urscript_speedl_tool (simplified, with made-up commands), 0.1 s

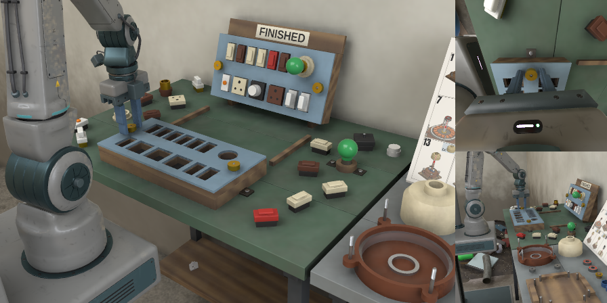R -249 503 1099, 0 100 0, 57 0 82, 36. Camera 565, -2 47 88, 100 4 0

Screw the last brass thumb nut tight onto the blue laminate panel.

speedl(in_tool([0.004, -0.001, 0.001, 0.00, -0.01, -2.10]), a=5)
rq_move(172)
